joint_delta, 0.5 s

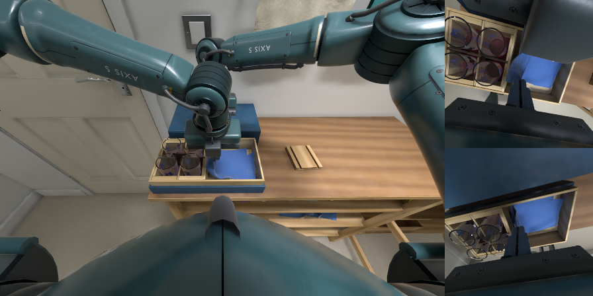R joints 110 5 -111 77 -54 83 63, 438 20 117, -21 0 -98, 1 -100 0, 2. L joints 118 18 -107 119 -83 73 -81, 361 20 117, 21 0 -98, 2 -100 0, 2. Torso joints 320. Base. Head 0 48. Camera 108 0 427, 67 0 -74, 0 -100 0

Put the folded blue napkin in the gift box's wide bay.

R490536485534482482492498 L484449487468487481520501 B500500500
